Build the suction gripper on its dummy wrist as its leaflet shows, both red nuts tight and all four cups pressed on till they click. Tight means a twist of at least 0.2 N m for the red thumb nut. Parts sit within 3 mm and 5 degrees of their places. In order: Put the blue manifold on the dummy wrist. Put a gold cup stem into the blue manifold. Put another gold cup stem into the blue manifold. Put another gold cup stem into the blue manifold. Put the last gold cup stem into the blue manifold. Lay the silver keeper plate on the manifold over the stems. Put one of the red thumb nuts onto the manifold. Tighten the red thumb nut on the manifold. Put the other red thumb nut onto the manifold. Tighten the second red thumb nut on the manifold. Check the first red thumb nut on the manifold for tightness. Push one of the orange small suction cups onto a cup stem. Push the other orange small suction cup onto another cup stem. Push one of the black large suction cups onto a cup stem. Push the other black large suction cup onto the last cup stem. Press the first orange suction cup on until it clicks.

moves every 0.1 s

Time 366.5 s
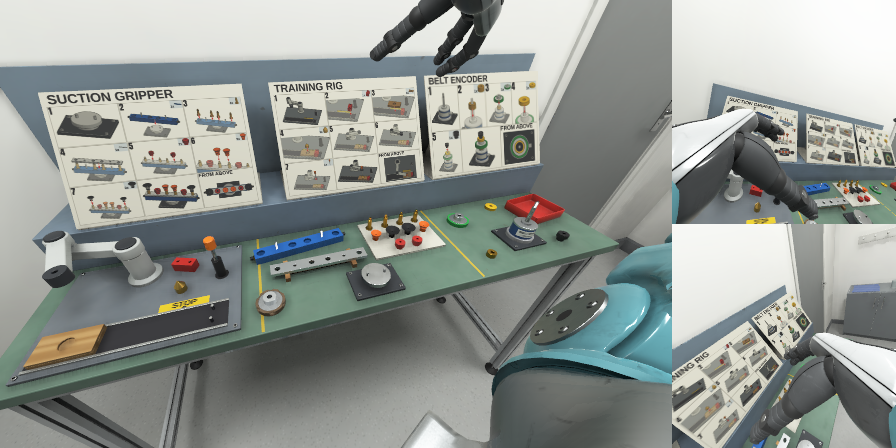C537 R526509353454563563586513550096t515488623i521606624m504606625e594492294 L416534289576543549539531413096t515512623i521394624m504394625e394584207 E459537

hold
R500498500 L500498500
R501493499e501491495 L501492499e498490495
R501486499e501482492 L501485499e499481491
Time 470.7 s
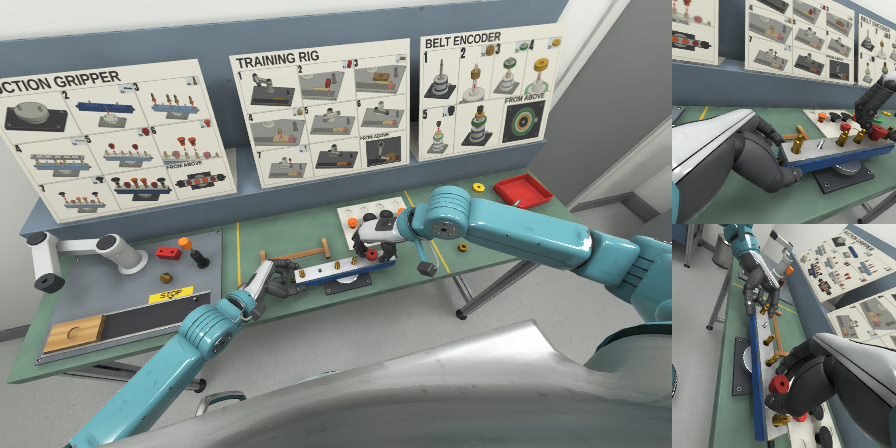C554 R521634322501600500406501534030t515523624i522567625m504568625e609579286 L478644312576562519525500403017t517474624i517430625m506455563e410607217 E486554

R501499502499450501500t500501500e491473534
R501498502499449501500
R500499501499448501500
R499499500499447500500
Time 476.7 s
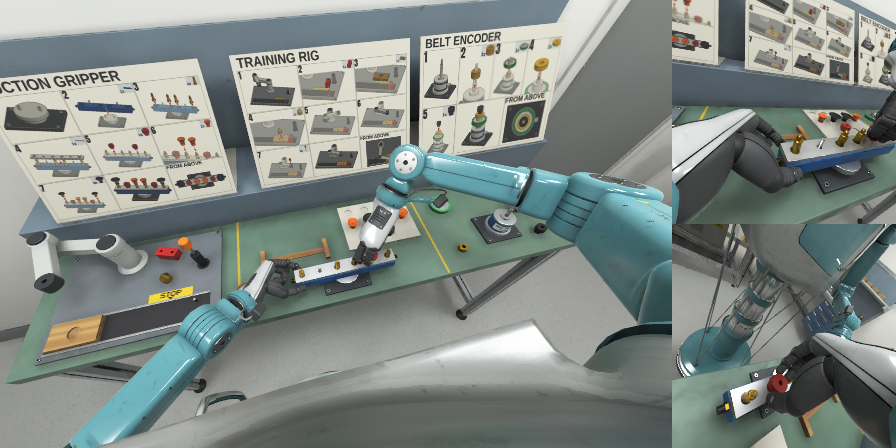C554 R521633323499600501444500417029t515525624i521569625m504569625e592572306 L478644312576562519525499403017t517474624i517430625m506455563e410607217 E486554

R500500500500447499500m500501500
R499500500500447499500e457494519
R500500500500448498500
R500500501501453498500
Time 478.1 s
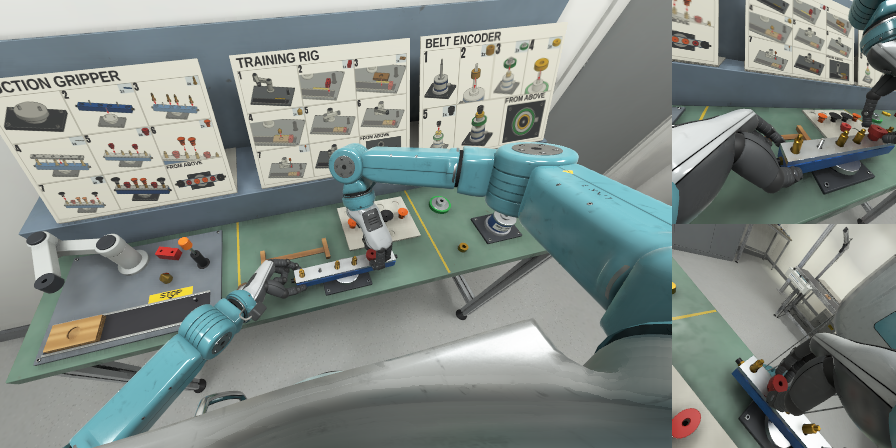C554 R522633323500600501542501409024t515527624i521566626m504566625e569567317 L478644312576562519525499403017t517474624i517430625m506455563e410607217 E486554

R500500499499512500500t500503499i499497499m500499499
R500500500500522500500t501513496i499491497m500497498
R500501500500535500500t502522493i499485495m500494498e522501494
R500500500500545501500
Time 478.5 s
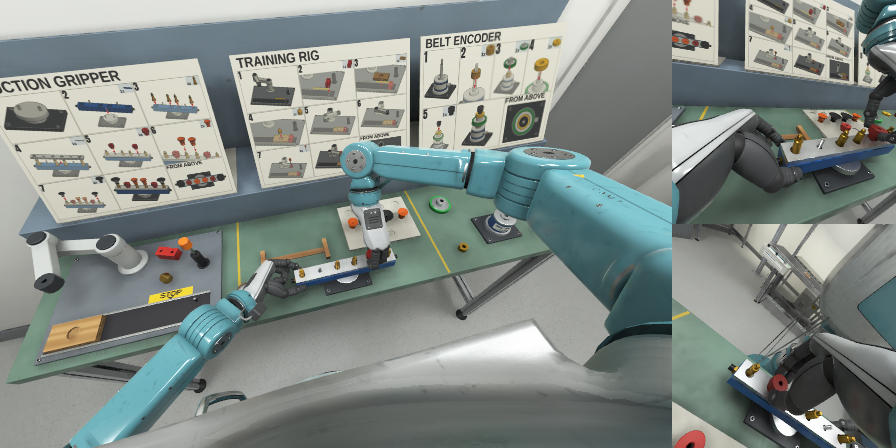C554 R522634323500600500510500401020t514529623i521564625m504564624e574568315 L478644312576562519525499403017t517474624i517430625m506455563e410607217 E486554

R500500499500550501500t503517495i499488496m501496499
R500500499500552500500t503516496
R500500500500552500500i499489497e543500480
R501500500500551500500t503517495
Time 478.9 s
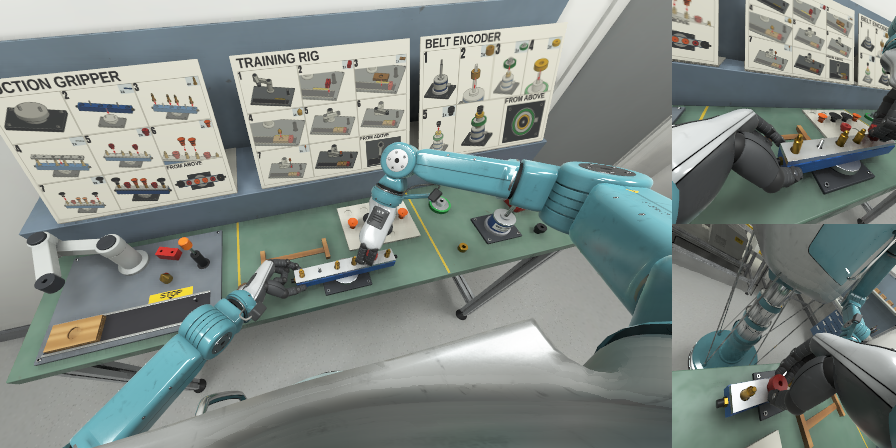C554 R521634323501600500438501421020t515529624i521564625m504563625e591569308 L478644312576562519525499403017t517474624i517430625m506455563e410607217 E486554

R501500500500551501500 Lt506465486i505537484
R501501500500551501500t503516495
R500501499500550500500t503514496
R500501499500548500500t502512497i499490497e523506474
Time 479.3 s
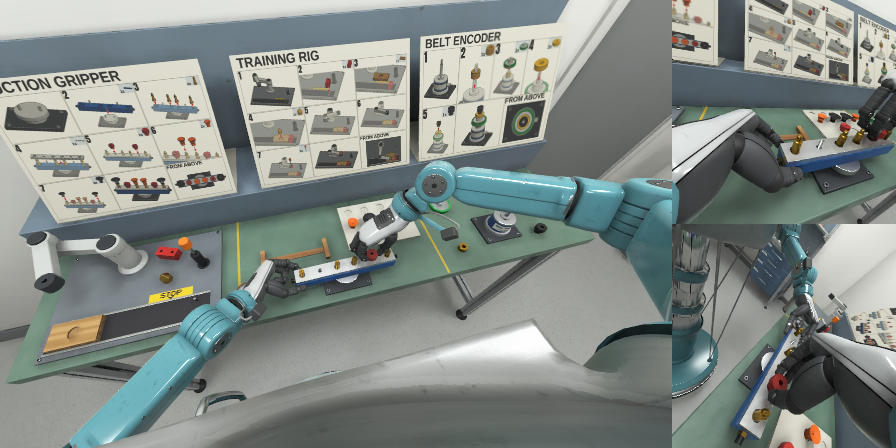C554 R521633323501600500401501485020t515529624i521565625m504564625e606568298 L478644312576562519525500403017t517475624i514431625m506455563e410607218 E486554

R500501498500547501500m500497499e516522468
R500501498500548500500e507536463
R500501499501550500500t503512497i500491497e496540465
R500501500501552500500 L500500499
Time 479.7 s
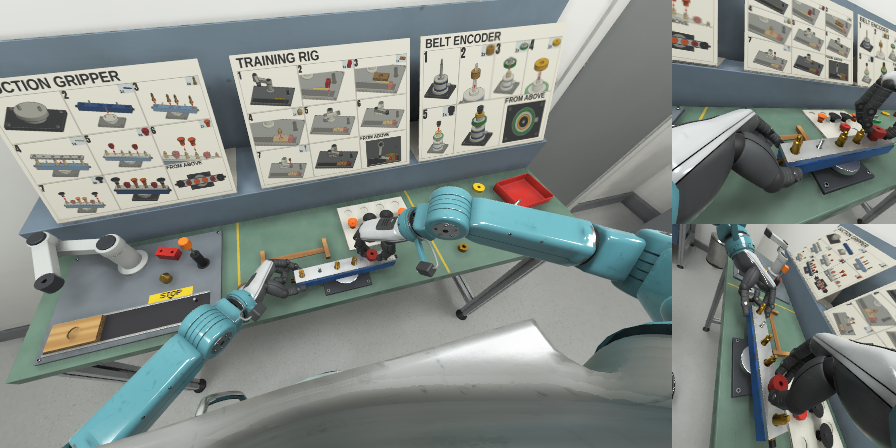C554 R521633323500600499416500554020t514529624i521564625m504564625e609580284 L478644312576562519525500403017t517475624i514431625m506455563e409607217 E486554

R500501500501553500500t504512497
R500501500501553499500 Lt505465486
R500501500500549499500
R500501500500544499500
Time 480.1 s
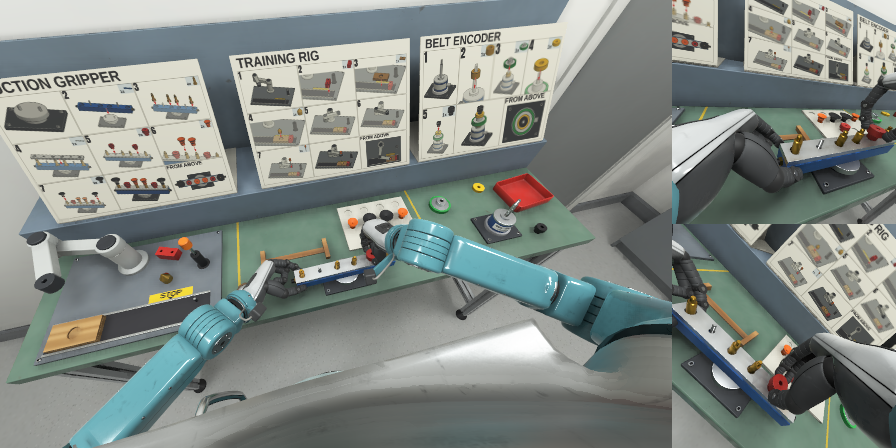C554 R521634323499600500476500597020t515529624i522564625m504564625e597597275 L478644312576562519525500403017t517475624i514431625m506455563e410607217 E486554

R500500499500530499500
R500500499500513499500t504513496
hold
Rt503511497i499492498
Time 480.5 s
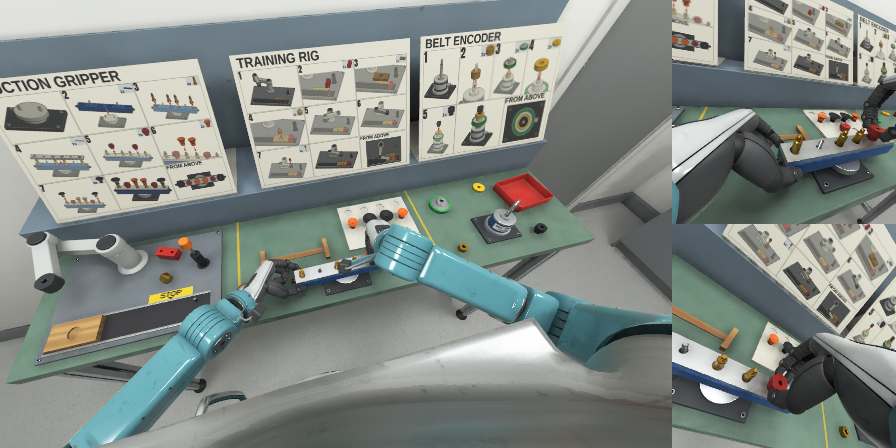C554 R521634323499600500502500600020t516529624i522565625m504564625e588603273 L478644312576562519525500403017t517475624i514431625m506455563e410607217 E486554

Rt502510498m500497499
R500500499500494499500t501504499i499496499m500499499
R500500499500485499500t500499500i500500499m500501500 Lt504465486
R500501500500471500500i500501500
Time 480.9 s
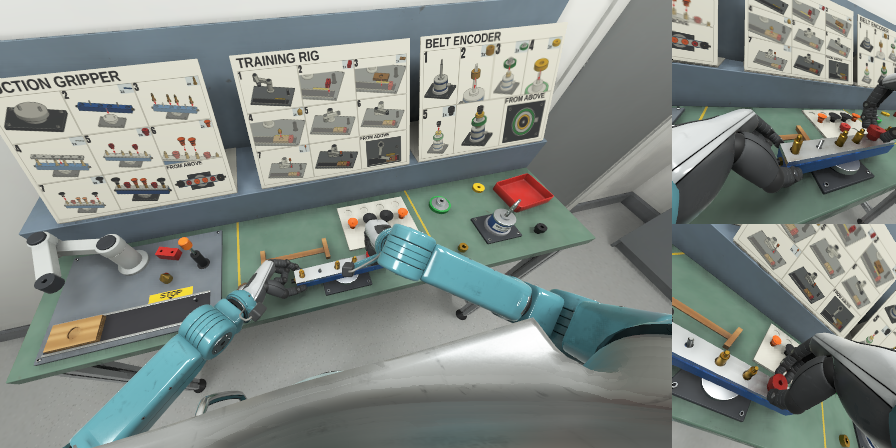C554 R521634323500600500492500600022t516529624i522566625m504564625e591601274 L479644312576562519525500403017t517475624i514431625m506455563e410607217 E486554

R500501500500457500500t500498500i500501500m500502500
R501500499500449500500t500498500i500502500m500502500e543458518
R501499499499447500500t500498500i500502500m500503500
R501500500499448500500
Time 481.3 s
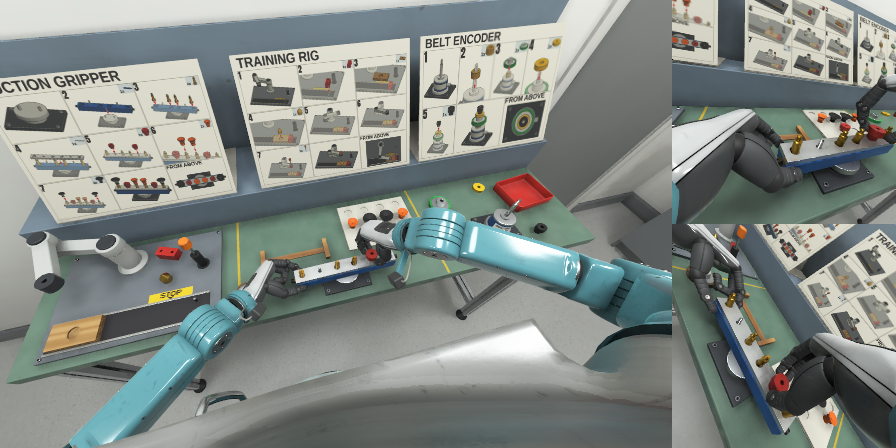C554 R521634322501600500429501571027t516527624i522568625m504567625e607585281 L478644312576562519525500403017t516475624i514431625m506455563e410607217 E486554

R501500500499449501500e512463527
R501499501499451501500e503465531
R501498503500453501500
R501499502500453501500t499499500e484489525
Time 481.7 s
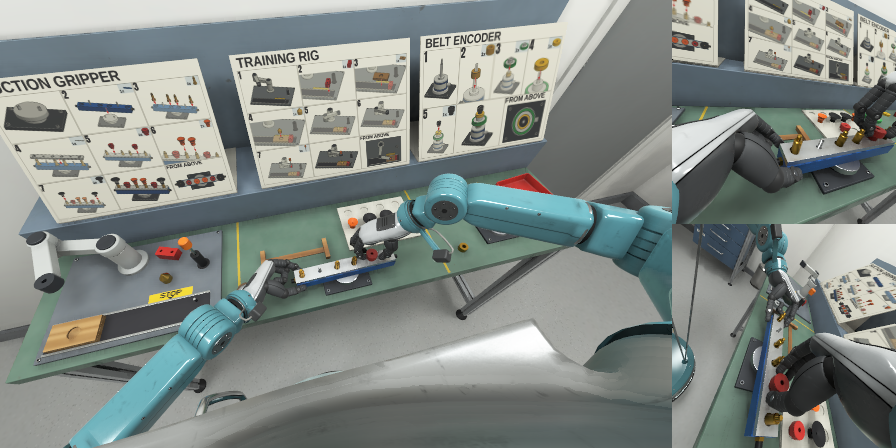C554 R522634323501600501400501505028t516526624i522569625m504569625e608572293 L479644312576562519525500403017t516475624i514431625m506455563e410607217 E486554

R500500500499450501500m500501500
R499499501499448500500
R499499501500447500500t500499500
R499500500500447500500
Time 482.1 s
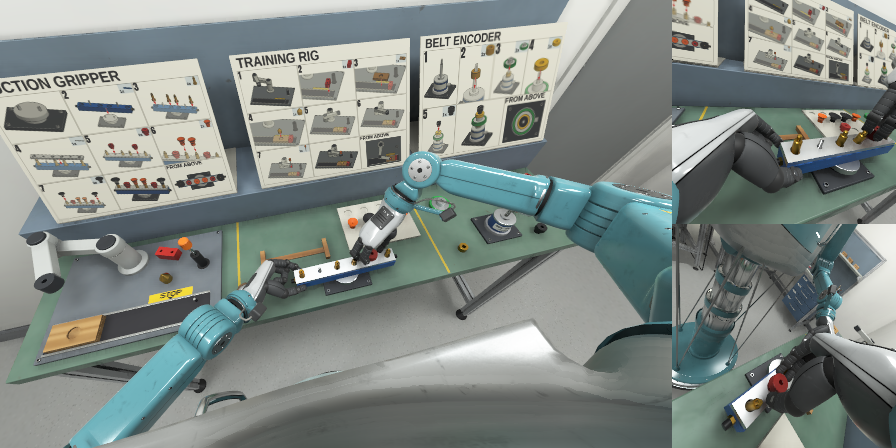C554 R522634323499600501424500435029t515525624i522569625m504568625e596573303 L479644312576562519525500403017t516475624i514431625m506455563e410607217 E486554

R499500499500447499500m500502501
R500500500500447498500
R500500500500447498500e457494519 Lt503465486
R500500500500449499500i499501500
